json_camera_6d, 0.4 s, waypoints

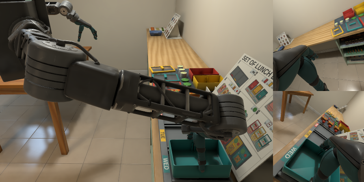R 179 182 584, 2 90 43, 2 -43 90, 96, tips 15 -16 121, 21 107 124, 4 105 126, -12 104 121. L -332 -353 1312, 3 90 44, -87 24 -42, 96, tips 15 12 123, 21 -106 124, 4 -106 125, -13 -107 122. Base. Camera 495, -3 -90 -44
{"right": {"position": [0.179, 0.182, 0.584], "rotation": [-1.000, 0.011, 0.027, 0.020, -0.432, 0.902], "gripper": 0.096, "thumb": [0.015, -0.016, 0.121], "index": [0.021, 0.107, 0.124], "middle": [0.004, 0.105, 0.126], "ring": [-0.012, 0.104, 0.121]}, "left": {"position": [-0.332, -0.353, 1.312], "rotation": [0.486, 0.376, -0.789, -0.874, 0.237, -0.425], "gripper": 0.096, "thumb": [0.015, 0.012, 0.123], "index": [0.021, -0.106, 0.124], "middle": [0.004, -0.106, 0.125], "ring": [-0.013, -0.107, 0.122]}, "base": [0.000, 0.000, 0.000]}

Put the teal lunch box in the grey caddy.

{"right": {"position": [0.179, 0.197, 0.591], "rotation": [-1.000, 0.011, 0.028, 0.020, -0.431, 0.902], "gripper": 0.092, "thumb": [0.013, -0.005, 0.123], "index": [0.021, 0.094, 0.127], "middle": [0.004, 0.098, 0.126], "ring": [-0.012, 0.098, 0.123]}, "left": {"position": [-0.333, -0.353, 1.313], "rotation": [0.486, 0.376, -0.789, -0.874, 0.237, -0.425], "gripper": 0.096, "thumb": [0.015, 0.012, 0.123], "index": [0.021, -0.106, 0.124], "middle": [0.004, -0.106, 0.125], "ring": [-0.013, -0.107, 0.122]}, "base": [0.000, 0.000, 0.000]}
